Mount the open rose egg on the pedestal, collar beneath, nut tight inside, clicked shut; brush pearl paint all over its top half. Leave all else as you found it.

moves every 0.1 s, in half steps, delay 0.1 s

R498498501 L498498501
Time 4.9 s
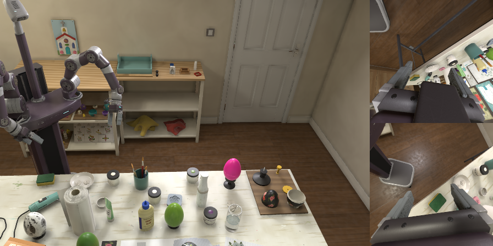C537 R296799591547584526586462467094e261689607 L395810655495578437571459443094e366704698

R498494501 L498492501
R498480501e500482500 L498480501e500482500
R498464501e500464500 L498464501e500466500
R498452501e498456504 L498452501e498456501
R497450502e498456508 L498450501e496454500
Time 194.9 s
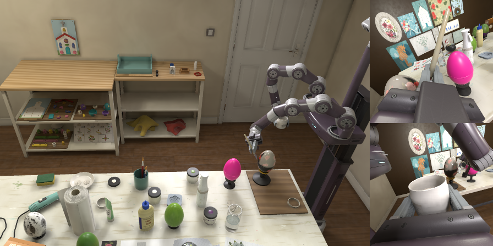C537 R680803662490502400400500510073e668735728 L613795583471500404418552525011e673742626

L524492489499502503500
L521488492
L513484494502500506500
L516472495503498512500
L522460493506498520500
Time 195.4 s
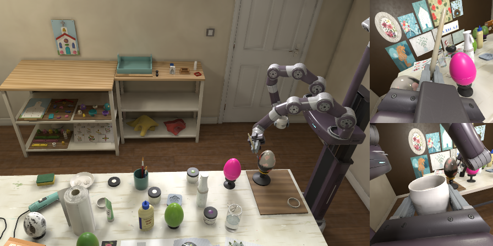C537 R680803662490502400400500510073e668735728 L616793582470500405417550526011e674738625

L531454490509498530500
L539452487510498538500
L544456486511498543500
L545462485513498546500
L547470484514498548500
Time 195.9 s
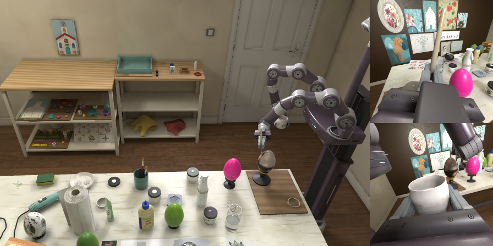C537 R680803662490502400400500510073e668735728 L624782579470499405406520529011e679725624

L549478483516498551500
L549484483514500552500
L547490484514498552500
L544494486515498550500
L536496489514498544500
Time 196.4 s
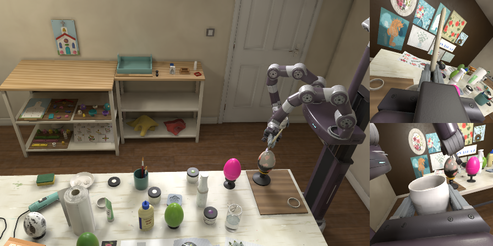C537 R680803662490502400400500510073e668735728 L637776575470499404409469528011e686716622

L526490493511500536500
L522482493507498526500
L535470492502492515500
L555470489500488504500
L576510489499486498500
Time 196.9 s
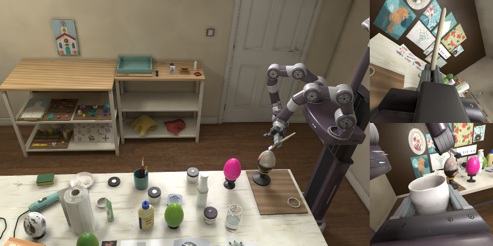C537 R680803662490502400400500510073e668735728 L645772573473499404422442522011e691711620

L589558491498482494500
L570586498497482492500
L541594505500484493500
L514580507500486493500
L497554507501490494500
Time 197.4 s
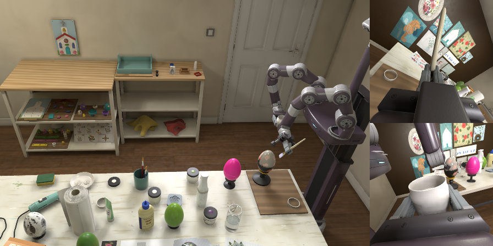C537 R680803662490502401400500510073e668735728 L663787572487498401417445512011e689722624

L498528504502496496500
hold
hold
hold
L496500498
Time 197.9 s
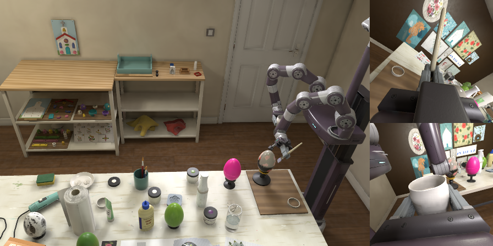C537 R680803662490502400400500510073e668735728 L662795573492499400415448508011e686730625

L487500499
L481496500
L481494500500502500500
L488492500501502497500
L493486500501502494500
